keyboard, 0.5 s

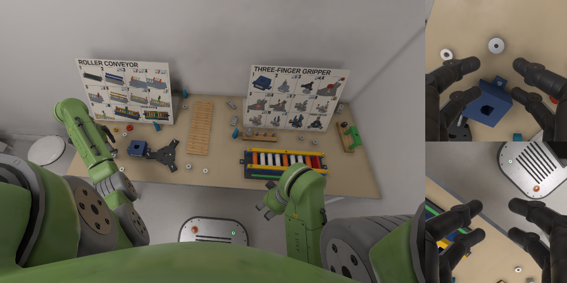R 195 647 106, 0 100 0, -77 0 -64, 26, tips 18 -21 146, 18 21 147, -18 21 146, -18 -21 146. L -449 722 359, 0 100 0, -43 0 90, 33, tips 18 24 146, 18 -25 146, -18 -24 146, -18 25 146. Base. Camera 809, 0 88 47, 100 0 0

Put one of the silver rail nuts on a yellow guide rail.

R> x1 L> a2 f60 s1 q1 x1
